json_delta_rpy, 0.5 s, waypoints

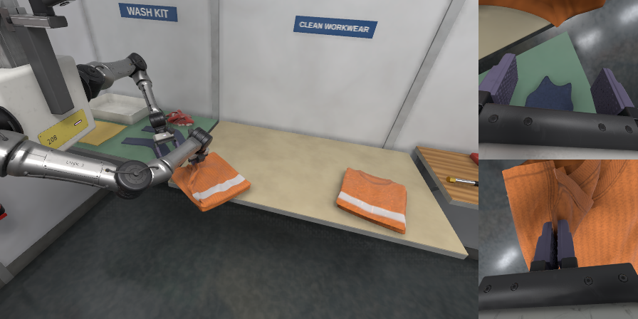R 450 225 925, -31 33 -89, 73 68 0, 5. L 278 363 870, 37 -40 -84, -73 -69 0, 94. Base. Camera 703 -648 1555, -4 82 -57, 100 8 5

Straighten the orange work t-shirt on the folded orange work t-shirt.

{"right": {"position": {"x": -77.2, "y": 9.6, "z": -18.4}, "rotation": {"roll": -10.7, "pitch": -6.8, "yaw": 1.7}, "grip": 0.00}, "left": {"position": {"x": -0.1, "y": 0.1, "z": 0.2}, "rotation": {"roll": -0.1, "pitch": -0.1, "yaw": 0.0}}, "base": {"forward": 0.1, "left": 0.1, "turn_left": 0.0}}
